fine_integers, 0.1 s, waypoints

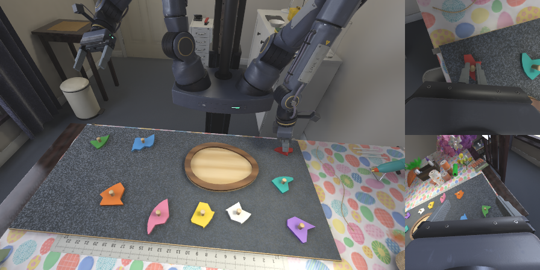R 290 -458 294, 85 -9 -52, -25 -94 -25, 110. L 345 256 37, 9 28 -96, 94 -33 0, 13. Base. Camera 870 -42 593, -71 -4 -71, -8 100 3
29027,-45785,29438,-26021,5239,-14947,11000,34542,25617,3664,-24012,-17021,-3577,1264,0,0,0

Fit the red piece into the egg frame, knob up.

29011,-45764,29405,-26019,5239,-14951,11000,34853,25244,6244,-24004,-17084,-3566,0,51,31,4
